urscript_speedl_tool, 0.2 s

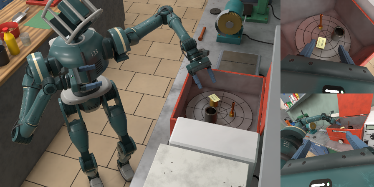R -277 892 1100, 93 8 35, 34 7 -94, 110. L 239 1040 1162, 36 66 -67, -88 0 -47, 72. Camera 1254, -6 68 73, 100 8 0

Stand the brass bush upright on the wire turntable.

speedl(in_tool([0.000, 0.000, 0.000, 0.00, 0.00, 0.00]), a=5) # right
rq_move(0) # right
speedl(in_tool([0.054, 0.115, -0.167, -0.03, 0.29, 0.02]), a=5) # left
rq_move(85) # left
